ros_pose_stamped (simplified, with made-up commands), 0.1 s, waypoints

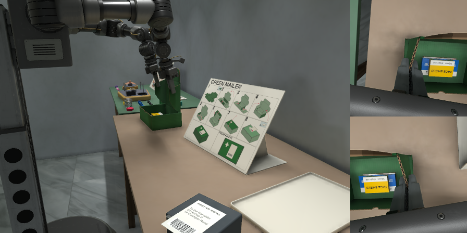R 597 -38 975, 24 3 -97, 9 -100 0, 3. L 613 201 976, 24 -5 -97, -22 -98 0, 2. Base. Camera 50 -1242 1200, 41 88 -26, 90 -43 -2
right_pose: {position: {x: 0.5969, y: -0.0378, z: 0.9748}, orientation: {x: -0.991, y: -0.047, z: -0.123, w: 0.007}}
right_gripper: {position: 0.0027}
left_pose: {position: {x: 0.6126, y: 0.2007, z: 0.9755}, orientation: {x: 0.986, y: -0.108, z: 0.124, w: 0.012}}
left_gripper: {position: 0.0022}
base: {forward: 0.0000, left: 0.0000, turn_left: 0.000}

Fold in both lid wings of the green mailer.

right_pose: {position: {x: 0.5922, y: -0.0284, z: 0.9746}, orientation: {x: -0.990, y: 0.031, z: -0.140, w: -0.004}}
right_gripper: {position: 0.0054}
left_pose: {position: {x: 0.6064, y: 0.1909, z: 0.9753}, orientation: {x: 0.989, y: -0.030, z: 0.142, w: 0.006}}
left_gripper: {position: 0.0039}
base: {forward: -0.0001, left: 0.0000, turn_left: -0.001}
